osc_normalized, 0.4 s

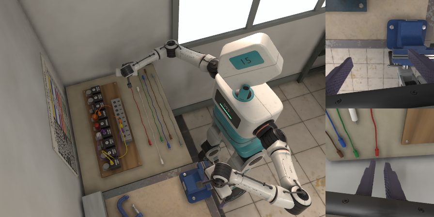R 447 -650 118, -11 -60 -80, 94 -33 12, 21. L 399 300 281, 0 0 -100, 0 -100 0, 128. Base. Camera 742 540 1576, -22 -48 -85, -89 45 -2

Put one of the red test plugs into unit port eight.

[-0.076, -0.123, -0.286, -0.145, 0.213, 0.165, 0.68, 0.000, 0.000, 0.000, 0.000, 0.000, 0.000, -1.00, 0.000, 0.000, 0.000]
